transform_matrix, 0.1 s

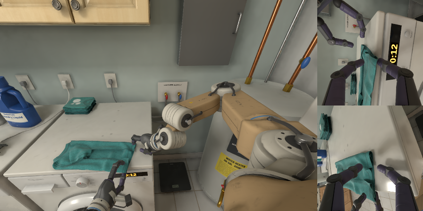R 429 -274 42, 71 9 -69, -63 -35 -70, 32, tips 0 -25 146, 0 23 146. L 403 -176 14, 56 -78 -27, -29 12 -95, 27, tips 0 23 146, 0 -21 146. Base. Head -45 31. Camera 89 -65 499, 60 -60 -52, -70 -71 0
right matrix: 0.303 -0.630 0.715 0.429 -0.934 -0.345 0.091 -0.274 0.189 -0.696 -0.693 0.042; gripper: 0.032; thumb: 0.000 -0.025 0.146; index: 0.000 0.023 0.146
left matrix: -0.778 -0.293 0.556 0.403 -0.608 0.124 -0.784 -0.176 0.161 -0.948 -0.275 0.014; gripper: 0.027; thumb: 0.000 0.023 0.146; index: 0.000 -0.021 0.146
base: 0.000 0.000 0.000
head: -0.780 0.549

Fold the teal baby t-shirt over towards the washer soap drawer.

right matrix: 0.303 -0.630 0.715 0.429 -0.934 -0.345 0.092 -0.274 0.189 -0.696 -0.693 0.042
left matrix: -0.778 -0.293 0.556 0.404 -0.608 0.125 -0.784 -0.176 0.160 -0.948 -0.275 0.020; gripper: 0.020; thumb: 0.000 0.020 0.146; index: 0.000 -0.017 0.146
